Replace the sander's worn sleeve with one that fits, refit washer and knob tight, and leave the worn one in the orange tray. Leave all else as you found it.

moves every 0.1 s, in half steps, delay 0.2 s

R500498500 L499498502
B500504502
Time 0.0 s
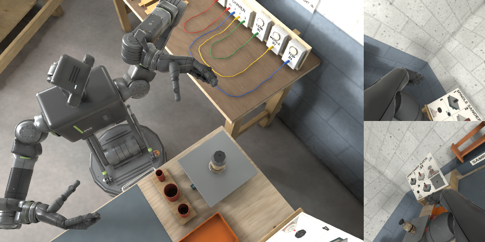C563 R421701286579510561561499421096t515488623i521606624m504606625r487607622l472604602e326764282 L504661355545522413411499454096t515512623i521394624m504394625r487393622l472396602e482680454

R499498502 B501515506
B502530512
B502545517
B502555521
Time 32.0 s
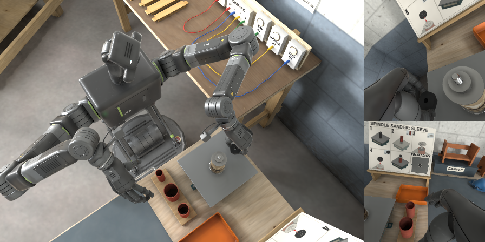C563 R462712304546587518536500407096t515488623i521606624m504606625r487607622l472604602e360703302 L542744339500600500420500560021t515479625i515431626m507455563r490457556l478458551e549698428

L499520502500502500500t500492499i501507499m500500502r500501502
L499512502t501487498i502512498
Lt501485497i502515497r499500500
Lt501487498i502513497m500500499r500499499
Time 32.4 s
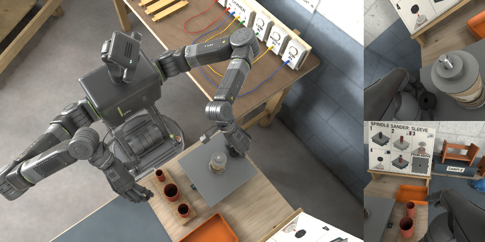C563 R462712305546587518536500407096t515488623i521606624m504606625r487607622l472604602e360703302 L542752340500600500422500563022t515480625i515430626m507455564r490458557l478458552e551702429

Lt500490498i501511497l501500499
Lt500492499i501508498
Lt500494499i500507499m500500501r500501500l501500500
Lt500492498i501508498r500501501l500501501
Lt500489498i501509498l500500501
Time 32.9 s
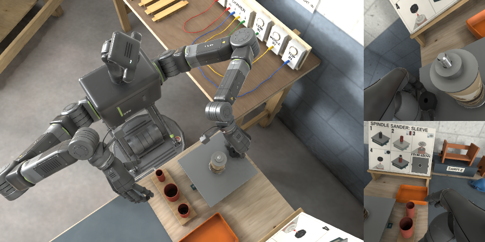C563 R462712305546587518536500407096t515488623i521606624m504606625r487607622l472604602e360703302 L542752340500600500422500563022t515480625i515431626m507455564r490457557l478458551e551702429

Lt500494500i501503500
Lt500505502i500489502m500501503r500500501l500500501
Lt500520501i499473500m500501506r500501504l501501502
Lt500527499i500469498m500500506l500501503
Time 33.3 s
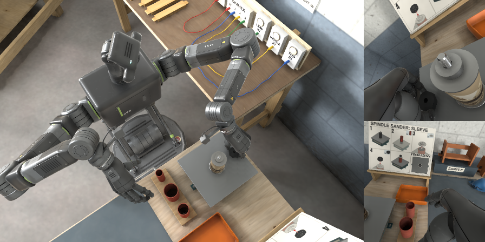C563 R462712305546587518536500407096t515488623i521606624m504606625r487607622l472604602e360703302 L542752340500600500422500563022t515480624i515430626m507455565r490458558l478459552e551702429

Lt501522498m500500506l501502505
Lt500514497i501489497r500500502l500500503
Lt500508498i501496499r500500502l500500503
Lr500500502l500500502
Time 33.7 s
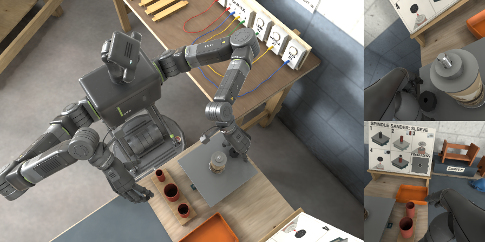C563 R462712305546587518536500407096t515488623i521606624m504606625r487607622l472604602e360703302 L542752340500600500422500563062t515504625i515398625m507456572r490459561l478460556e551702429

Lr500500502l501501502
L499492502t500490502i500510502r500501503
L499484502t500484501i500511501
L499466502496500502500t500485499i500511501
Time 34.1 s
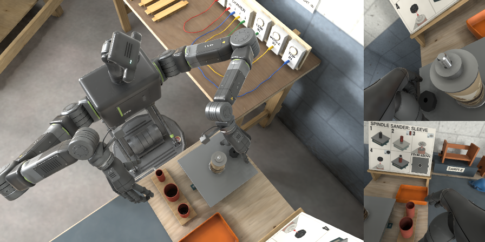C563 R462712305546587518536500407096t515488623i521606624m504606625r487607622l472604602e360703302 L542752340500600500422500563068t515510624i515397625m507456574r490459565l479461559e551702429

L499446502494500505500t500490493i500511493
L500422503490500507500t500490487i500513486
L500404503486502512500t501490485i501512483e492482527
L494400501481502516500t501490489i501510489
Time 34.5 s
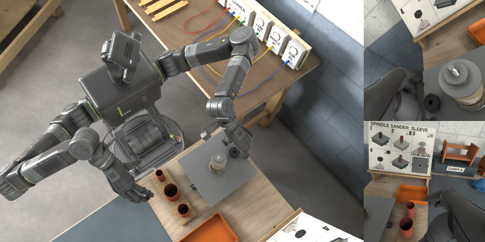C563 R462712305546587518536500407096t515488623i521606624m504606625r487607622l472604602e360703302 L541744340498600498422500563043t515493620i515414622m507456574r490460566l479461560e551701431

L485410494478504516500t500496497i500502499
L470434483478504516500t500489497i501509497m500500498r500500498l500500498
L454458468478502519500t500497498i500503498m500500501r499500500l500499500
L440478460480502517500t501490496i502511495m500500499r500500498l500500499e494490481
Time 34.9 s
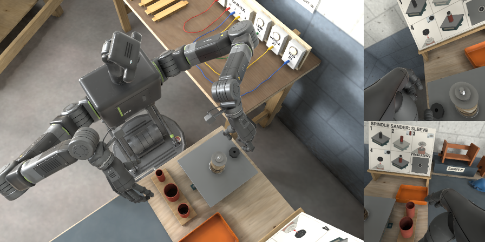C563 R462712305546587518536500407096t515488623i521606624m504606625r487607622l472604602e360703302 L539726338488598484424501565027t516482608i516424609m507456574r490460566l479461560e550698435

L437494457482502514500t500502500i499498501m500500501r500500501l500500501
L445500463484502511500i499496502
L461504475491502508500
L478500486494500505500
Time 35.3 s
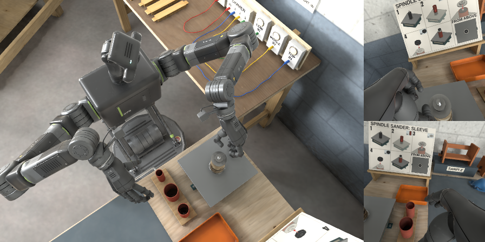C563 R462712305546587518536500407096t515488623i521606624m504606625r487607622l472604602e360703302 L528722329477593472425501566018t516476606i517431607m507456573r490460565l479461559e549696432

hold
hold
hold
L498506503
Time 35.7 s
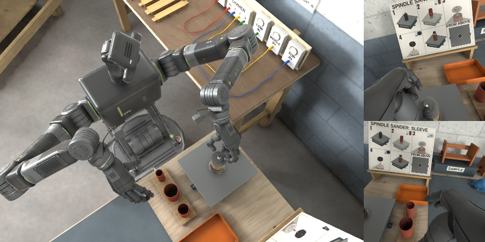C563 R462712305546587518536500407096t515488623i521606624m504606625r487607622l472604602e360703302 L524722326474591468425501566023t516479606i516427608m507456574r490460566l479461560e549696429

L499514502
L500524503
L500532503
L500534503
L500532503
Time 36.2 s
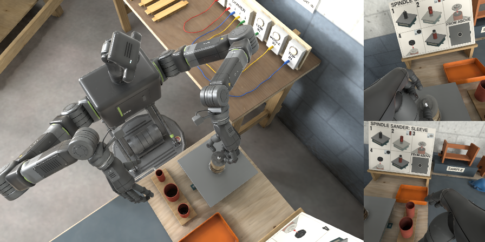C563 R462712305546587518536500407096t515488623i521606624m504606625r487607622l472604602e360703302 L524725326474591468425501566023t516479606i516427608m507456574r490460566l479461560e549698429

L500524503e502504504
L499518502
L499510502
L499506502
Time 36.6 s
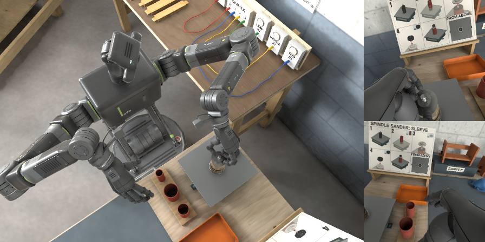C563 R462712305546587518536500407096t515488623i521606624m504606625r487607622l472604602e360703302 L524732327474591468425501566023t516479606i516427608m507456574r490460566l479461560e550700430

hold
hold
hold
hold
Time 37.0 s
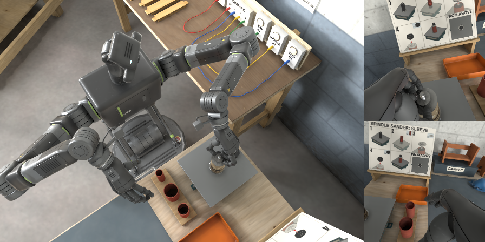C563 R462712305546587518536500407096t515488623i521606624m504606625r487607622l472604602e360703302 L524734326474591468425501566023t516480606i516427608m507456574r490460566l479461560e551700430

Lt500501500
L499500502
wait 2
Rt500502501i500498501m500497500r500497500l500498501 L499500502500496500500t500497500i500503500
Rt500508501i500492501m500492500r500492500l500494503 L498498503500492500500t501492500i501509500
Rt500511501i500489501m500488500r500488500l500492504 Li501504500
Rt500506500i500489500m500489500r500489500 Lt500496499i501504498m500500499r500500499l500500499
Rt500505500i500496500m500495500r500495500l501495502 L500498500t500495498i501506497m500500497r500500497l501500497
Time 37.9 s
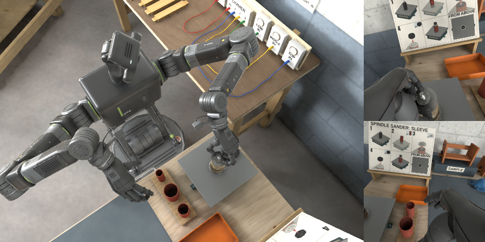C563 R462712305546587518536500407091t515494624i521599626m504600625r488601622l472600604e360703302 L524734327475591468422501563016t517475606i517432608m507456574r490460566l479461560e550700430

Rm500499500r500497500l501496502 Lt500498499i501504498
Rt500511501i500497500m500498500 L499494502t500497499i500503499m500500497r500500497l501499497
Rt500503500i500499500m500499500 L499488502t500496499i500504499m500500497r500500497
Rt500509500i500495500m500497500 L499478502m500500497r500500497l500500498
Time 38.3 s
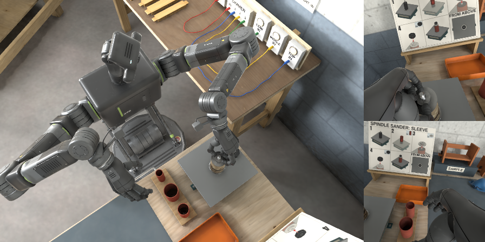C563 R462712305546587518536500407077t515501624i521593626m504593625r488592622l473594607e360703302 L524734326475591468422501563013t517473606i518434607m507456571r490460563l479461557e550700429

R500498503t500497500i500501500m500499500 L499472502t501496499i501505499m500500497r500500497l500500498
R508498506i500501500 L498464503
R520500510500502500500 L498460503t501494498i501506498m500500497r500499497l500499498
R540504517501506498500 L500460507500502500500t501493498i501507498m500500497l500499498
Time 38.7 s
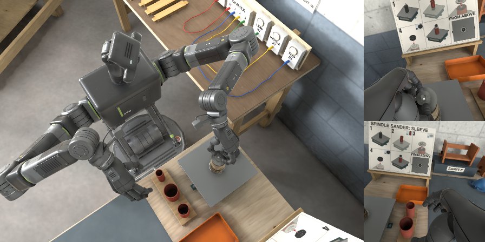C563 R462712305546587518536500407071t515504625i521591626m504591625r488592622l473593608e361703302 L524729326475591468422501563013t517473606i518434608m507456567r490460559l479460554e549698429

R560508527500508497500 L503464512500506500500t501492497i501508497l500499498
R579510535498510499500 L508470526500514500500t501491496i502509496m500499498r500499499
R591510541500510500500e595458507 L510478540500522500500t501489496i502510495l500499499
R599512545501512498500 L513488555500530500500r499499499
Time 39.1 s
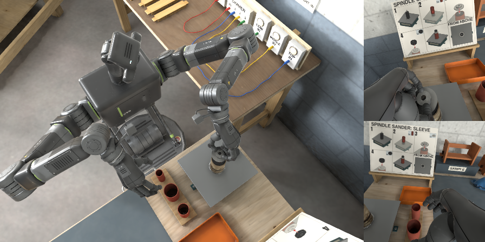C563 R471713308548586516532500405073t515503625i521591626m504591625r488592622l473593608e368700301 L524723328474591468424501565013t518473606i517434608m507456564r490459557l478459552e549697430

R601510546500512497500 L515494564500536500500r499499499e516536565
R600512543500512497500 L515502566500538500500
R597514541500512497500 L513508562500534500500
R592524537501510498500 L509528554500528500500
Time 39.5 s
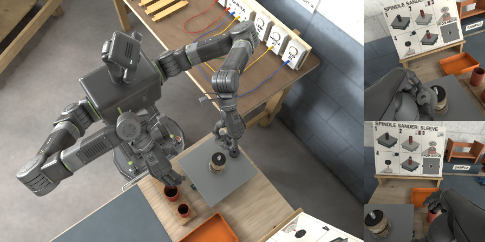C563 R491716317549586513525500403073t515503625i521591626m504591625r488592622l473593608e388692303 L527721339468591475440501580013t518472606i518434608m507455563r490458556l478458551e552703440

R585532534500508500500 L507546543500520500500
R575548527498506499500 L503566532500512500500
R564558521500504497500 L502576524
R550566513 L500576520
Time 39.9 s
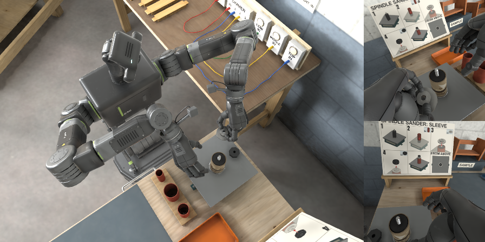C563 R511721324550586509518500402073t515503625i521591626m504591625r488592622l473593608e409690309 L529729350464591480455502589013t518472606i518434608m507455563r490458556l478458551e554712451

R541564509 L501566516
R531554506 L499546512
R520538503 L497528508
R510524503 L496510505
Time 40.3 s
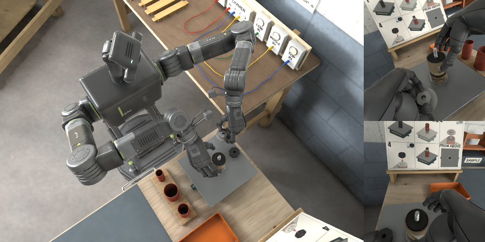C563 R522736327551586509517500401073t515503625i521591626m504591625r488592622l473593608e423696311 L530745354464591481456501590013t518472606i518434608m507455563r490458556l478458551e554722459

R506514502
L497498500
hold
hold
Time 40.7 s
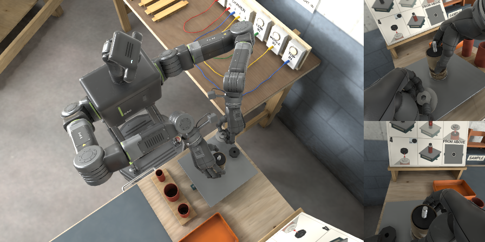C563 R524740327551586509517500401073t515503625i521591626m504591625r488592622l473593608e425698311 L530746354464591481456502590013t518472606i518434608m507455563r490458556l478458551e554722460

L497496500
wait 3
R494496501 L496496499
hold
R494496501
hold
hold
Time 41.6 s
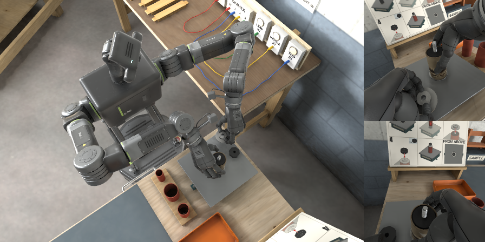C563 R524740327551586509517500401073t515503625i521591626m504591625r488592622l473593608e425698311 L530746354464591481456501590013t518472606i518434608m507455563r490458556l478458551e554722459

R497496500500506500500i500499500m500498500r500498500l500498501
R497496500500510500500t500506500i500493500m500492500r500492500l500493501
Rt500510500i500489500m500488500r500488500l500488501
Rt500510500i500489500m500488500r500488500l500488500
R497494500t500509500i500489500m500489500r500488500l499490500
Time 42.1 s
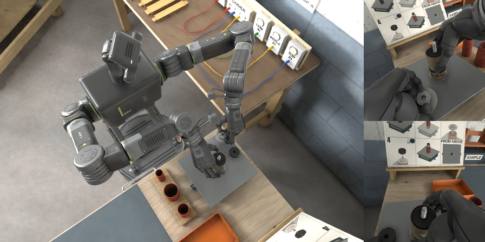C563 R524739327551586507513500401069t515504625i521589626m504588625r488589622l473589609e426697312 L530746354464591481456501590013t518472606i518434608m507455563r490458556l478458551e554722459

R497488500500498500500t500509500i500495500m500495500r500495500l500496500
R496472502500496500500t500497500i500494500m500501500r500496500l500497500
R496456502500496500500t500503499i500497499m500497499r500497500l500497500e491480508 L497496500
R496434502498496499500t501512498i500493498m500494498 Le497492500
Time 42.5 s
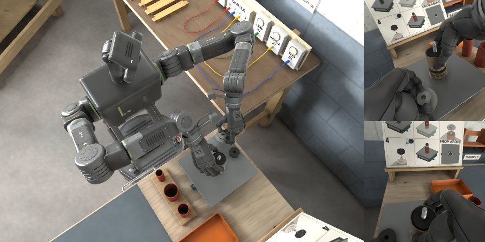C563 R524739327551586507513500401048t515513625i521577626m504577626r488574622l472576609e426697313 L530746354464591481456501590013t518472606i518434608m507455563r490458556l478458551e554722459

R496416502498496499500t501522496i500489498m500492498r500498500
R496398502t501522496i500488498
R497392498t501523496i499485498m500490498r500498500l500498500
R497400488500502500500m500489498r500496500l500497500
